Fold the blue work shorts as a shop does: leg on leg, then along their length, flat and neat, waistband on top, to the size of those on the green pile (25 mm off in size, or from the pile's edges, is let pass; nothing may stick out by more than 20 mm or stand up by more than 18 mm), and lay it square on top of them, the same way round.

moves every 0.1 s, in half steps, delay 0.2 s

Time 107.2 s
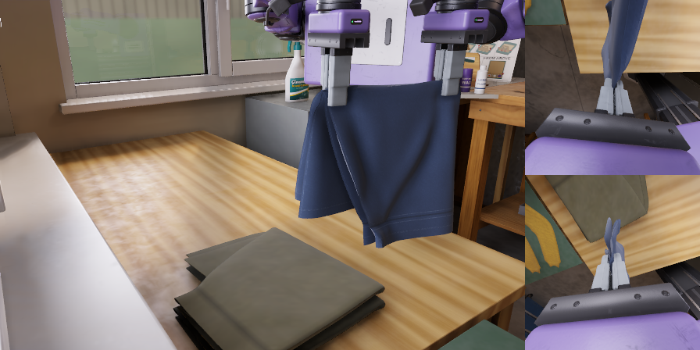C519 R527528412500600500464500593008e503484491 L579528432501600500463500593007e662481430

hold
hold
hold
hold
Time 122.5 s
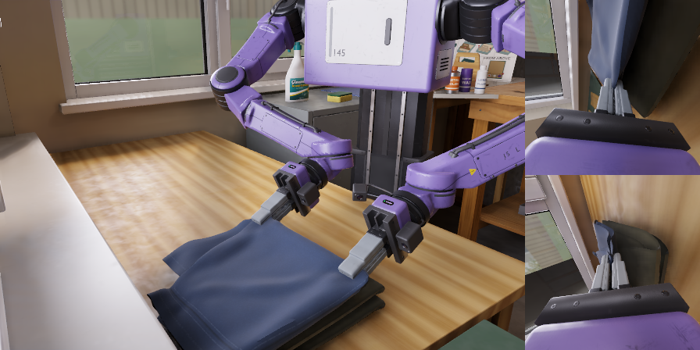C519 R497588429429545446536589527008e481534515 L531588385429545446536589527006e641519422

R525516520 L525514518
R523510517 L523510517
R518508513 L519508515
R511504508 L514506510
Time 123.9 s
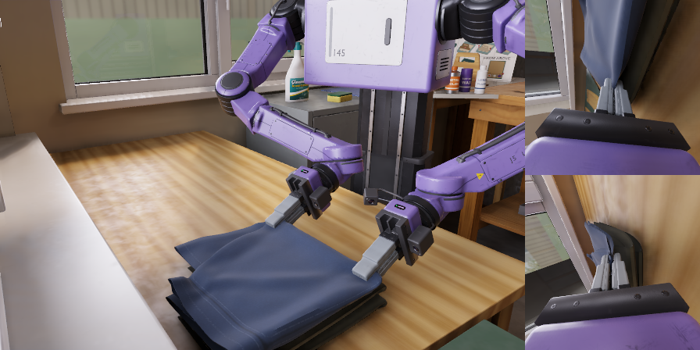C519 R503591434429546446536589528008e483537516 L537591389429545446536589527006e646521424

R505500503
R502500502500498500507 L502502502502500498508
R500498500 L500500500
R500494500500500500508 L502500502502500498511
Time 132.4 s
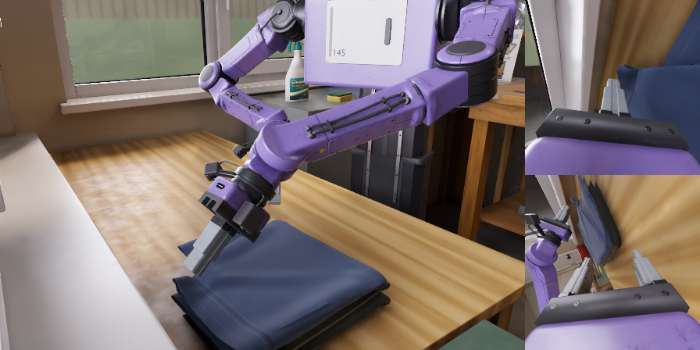C519 R505584463497547412502588547070e465537581 L473581381441567455553574540000e583519426

L494510499
L494512499
L492512501
L494512501
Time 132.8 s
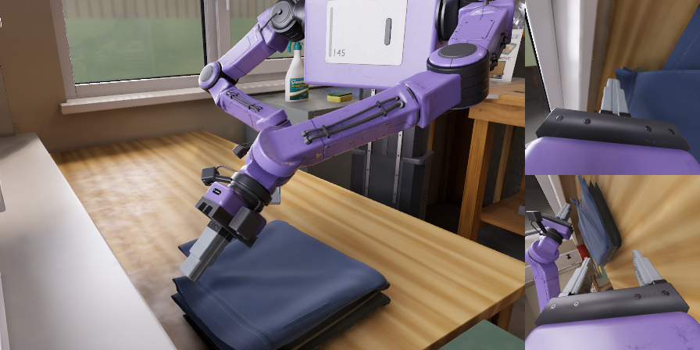C519 R505584463497547412502588547070e465537581 L472583381441567455553574540000e581520428

L494512503
L494512503
R500500500 L495512505
L495512505
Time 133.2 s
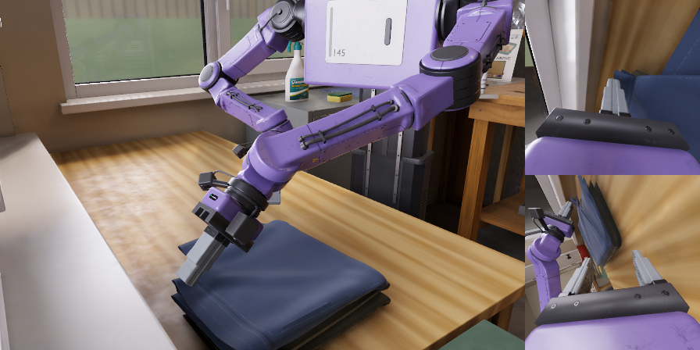C519 R505584463497547412502588547070e465537581 L471586381441567455553575540000e578521431

L495510507
L495510505
L497510505
L495512507
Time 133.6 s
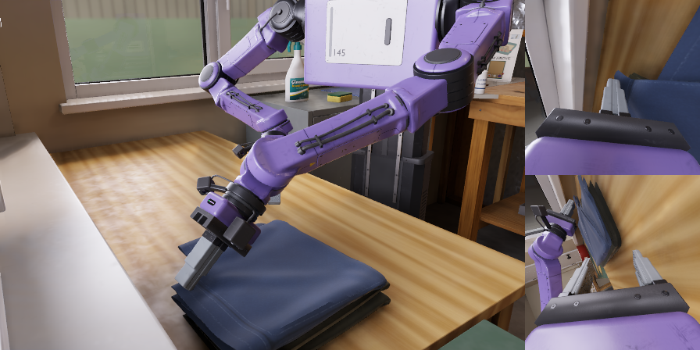C519 R505584463497547412502588547070e465537581 L470588382441567455553574540000e577522432

L495512507
L497512507
L499510504
L500510502
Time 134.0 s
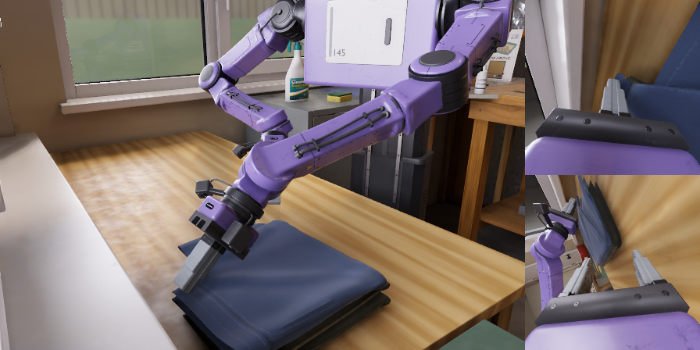C519 R505584463497547412502588547070e465537581 L469590383441567455553575540000e575523434

L500508500
L500508500
L500510502
L500512502
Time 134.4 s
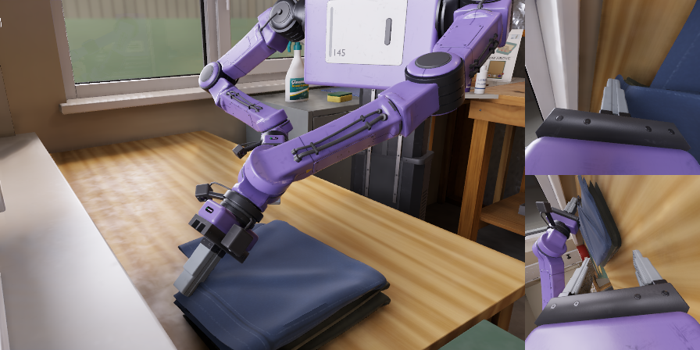C519 R505584463497547412502588547070e465537581 L469591383441567455553575540000e575523435

L500500500
hold
hold
hold
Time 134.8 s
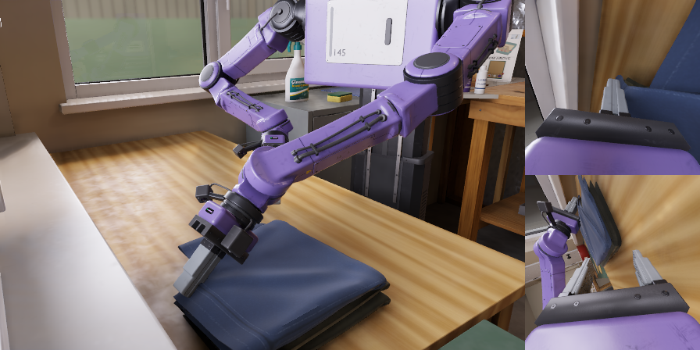C519 R505584463497547412502588547070e465537581 L469591383441566454553575540000e574523435

hold
hold
hold
L502486502
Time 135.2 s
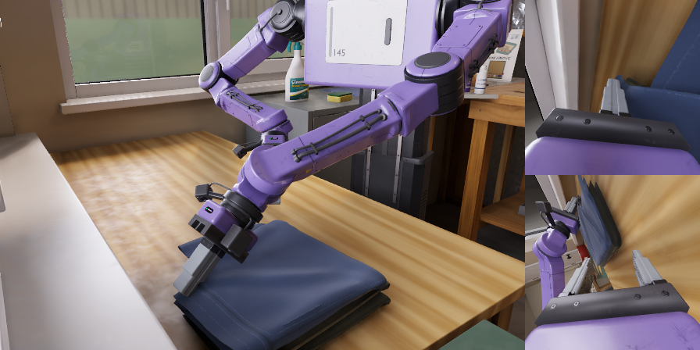C519 R505584463497547412502588547070e465537581 L469591383441566454553575540000e574523435

L504466501502500498500
L508442501505500495500
L514428498507500491500
L519420495510500488500
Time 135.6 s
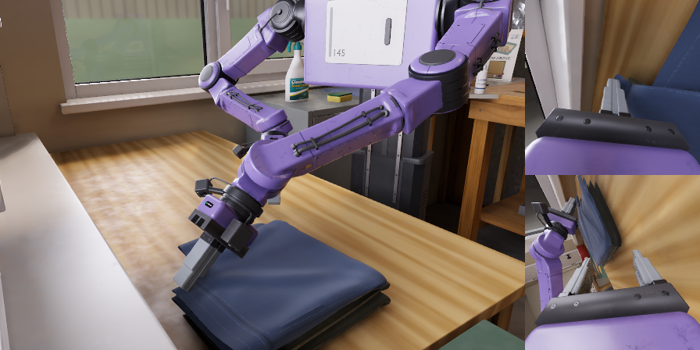C519 R505584463497547412502588547070e465537581 L469588383441567455553574540000e576522433

L523420494512500484524
L527422490514500484500
L530422487513500482535
L534424485513500482500
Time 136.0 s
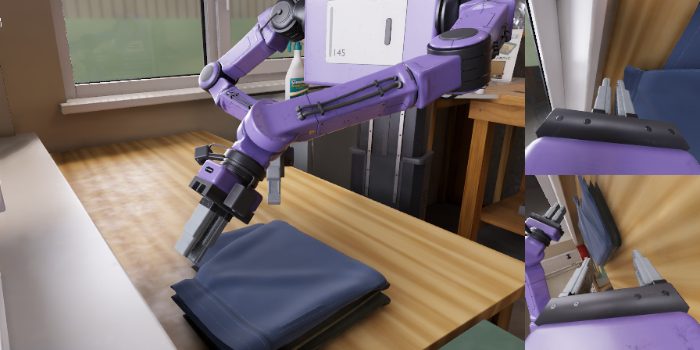C519 R505584463497547412502588547070e465537581 L472574382446574459559568545024e580514426

L538422482513500482523
L543426479514500484500
L547426477514500484523
L547434475514500484500
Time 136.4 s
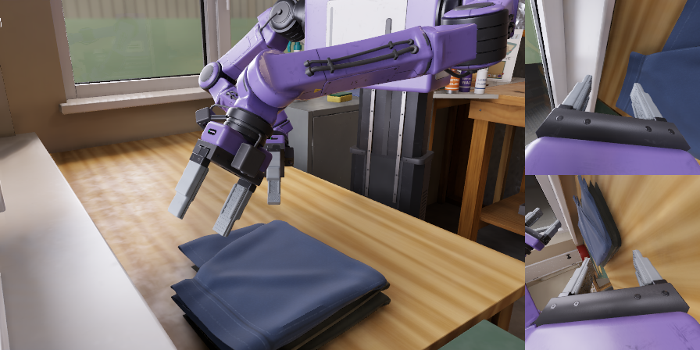C519 R505584463497547412502588547070e465537581 L479559379456583466566556550070e583502422

L543442477512500486500
L535456480510500488500
L528466484507500491500
L517480489
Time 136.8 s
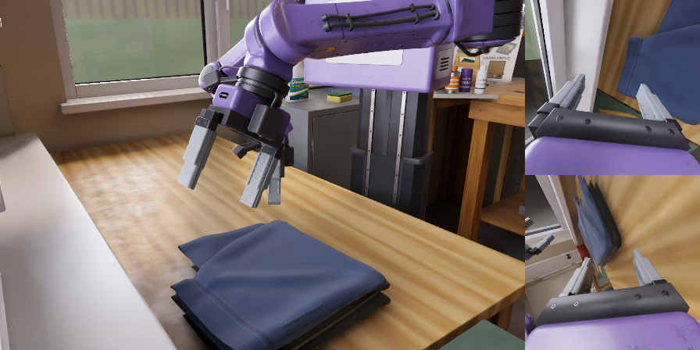C519 R505584463497547412502588547070e465537581 L486549375462588472570547554093e585496420

hold
hold
hold
R493488505506504499503 L520498511502500498500e521504489
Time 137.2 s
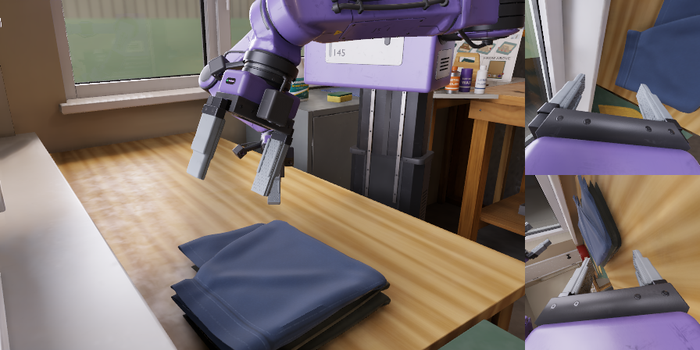C519 R505584463497547412502588547070e465537581 L489546374465590474571544555093e586493420

R483476511514510496505 L542496524503500495500
R470460519523516492500 L573494542505500493500
R465450525529520492504 L593492553507500491500
R462444528533522491500 L606492561508500489500
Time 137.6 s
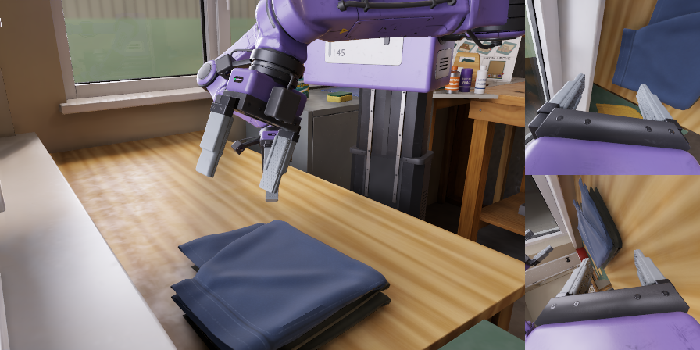C519 R503582464494552414505586551075e464535581 L493546376467591474572542555093e590493418

R460442530535524491504 L609492562510500488500
R458442531535524489500 L609492562510500488500
R458440531535524489503 L608492560510500488500
R458442533535524491500 L608492560508500489500
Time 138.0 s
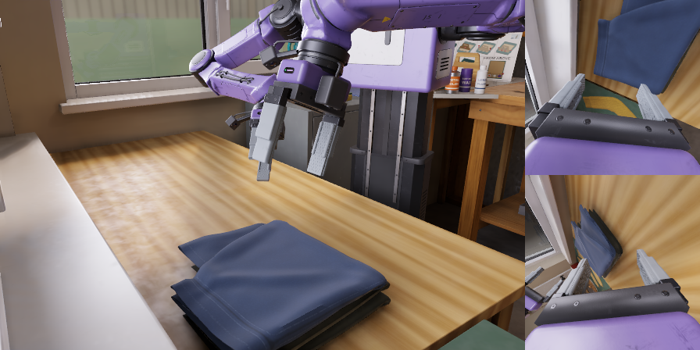C519 R497572469487568427518574565083e458527579 L511544386472594478574535557093e607490414

R460440532535524491504 L609492562510500488500
R460440532535524491500 L609492562510500488500e589496511
R460440530535524491500 L609494562510500486500e587500515
R464444528533524491500 L600494558508500489500
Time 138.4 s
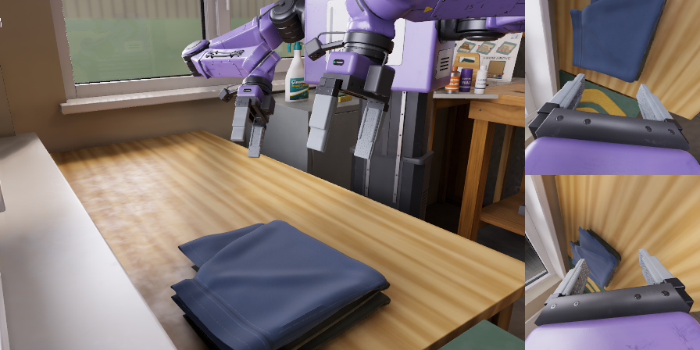C519 R489560476483583448534555576090e453518575 L533542398479596484577527558093e628487414

R467450525529520492504 L589494551508500489500
R475458520523516492500 L571496540507500491500
R480470517517512495500 L553496530505500493500
R489482510512508496500 L531498520503500495500
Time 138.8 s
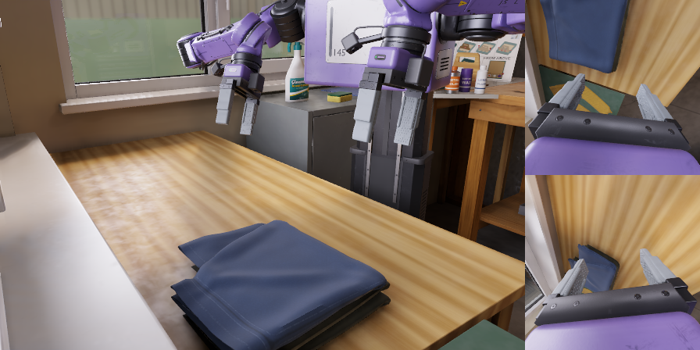C519 R483551481482592466546539580094e451512571 L549541407484598488578520559093e641487417

hold
R498498500
hold
hold
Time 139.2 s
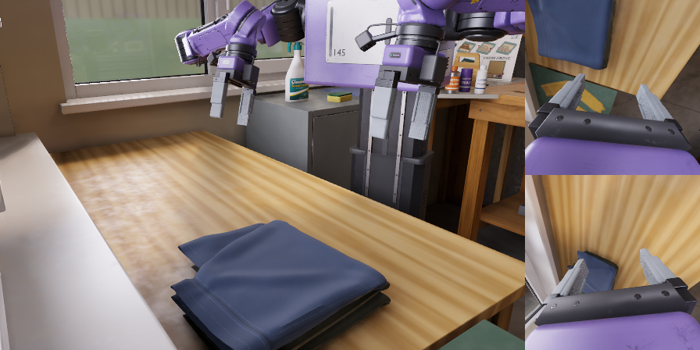C519 R482549482483594471550534580094e450511569 L553541410486598489578518560093e645487418

hold
hold
hold
hold
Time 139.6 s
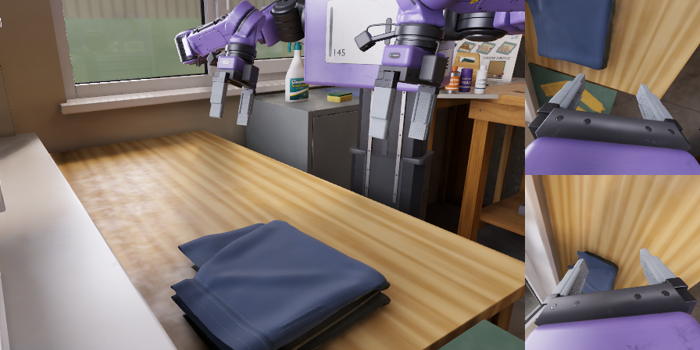C519 R481549482482594471550534580094e450511569 L553541410486598489578517560093e644487418

hold
hold
hold
hold
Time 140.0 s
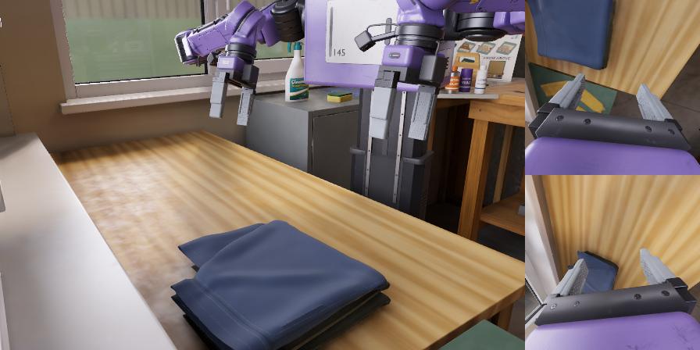C519 R481549482482594471550534580094e450511569 L553541410486598489578517560093e644487418

done
